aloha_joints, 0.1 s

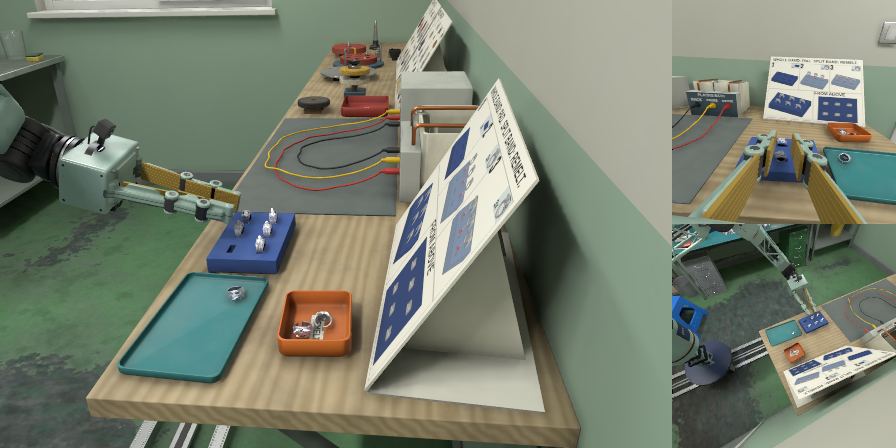R joints 0 68 76 -81 77 -32, 969 -320 930, 2 -96 -28, -100 1 -9, 29. Torso joints 144. Base. Camera 172 -602 1295, 89 11 -44, 11 -99 -2
[-0.006, 1.184, 1.321, -1.410, 1.341, -0.566, 0.16, 0.144, 0.000, 0.000, 0.000]

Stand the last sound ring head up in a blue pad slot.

[0.021, 1.101, 1.381, -1.312, 1.218, -0.539, 0.16, 0.144, 0.000, 0.000, 0.000]
